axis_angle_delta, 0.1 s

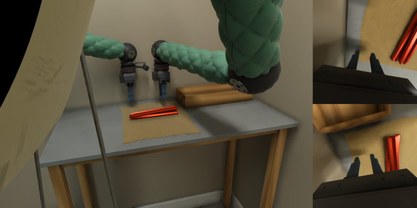R 835 -301 58, -1 0 -100, -99 -14 1, 32. L 850 -150 53, 0 0 -100, -99 -11 0, 32. Base. Camera -127 -214 400, 93 -5 -37, -8 -100 -5

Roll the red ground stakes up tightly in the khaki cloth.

right position: 2.3 -1.2 -0.4; rotation: -0.28 -0.40 -0.87 1.1
left position: -0.1 0.0 0.1; rotation: -0.62 -0.79 -0.04 0.1
base: 0.0 0.0 0.0
